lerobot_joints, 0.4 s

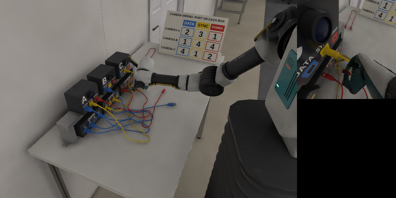R joints 25 24 60 -4 -71 110, 529 -525 21, 43 13 -89, -28 -92 -26, 1, tips 16 34 107, 18 56 109, 7 45 63, -10 44 55, -22 42 50. Torso joints 452. Base. Camera 356 435 722, 8 -78 -62, -99 -11 1
{"j1.pos": 24.6, "j2.pos": 24.2, "j3.pos": 59.9, "j4.pos": -3.8, "j5.pos": -70.6, "j6.pos": 110.2, "grip.pos": 1, "thumb_x.pos": 16.4, "thumb_y.pos": 34.3, "thumb_z.pos": 106.8, "index_x.pos": 18.4, "index_y.pos": 55.7, "index_z.pos": 109.3, "middle_x.pos": 6.7, "middle_y.pos": 45.2, "middle_z.pos": 62.7, "ring_x.pos": -9.9, "ring_y.pos": 43.6, "ring_z.pos": 55.4, "little_x.pos": -22.2, "little_y.pos": 42.3, "little_z.pos": 50.4, "t1.pos": 451.9, "forward.pos": 0.0, "left.pos": 0.0, "turn_left.pos": 0.0}

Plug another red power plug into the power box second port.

{"j1.pos": 24.7, "j2.pos": 24.2, "j3.pos": 59.9, "j4.pos": -3.8, "j5.pos": -70.6, "j6.pos": 110.2, "grip.pos": 0, "thumb_x.pos": 17.9, "thumb_y.pos": 42.1, "thumb_z.pos": 103.1, "index_x.pos": 20.1, "index_y.pos": 47.9, "index_z.pos": 104.7, "middle_x.pos": 6.7, "middle_y.pos": 45.3, "middle_z.pos": 63.1, "ring_x.pos": -10.0, "ring_y.pos": 43.3, "ring_z.pos": 55.6, "little_x.pos": -21.8, "little_y.pos": 42.3, "little_z.pos": 50.4, "t1.pos": 452.0, "forward.pos": 0.2, "left.pos": -0.2, "turn_left.pos": 0.0}
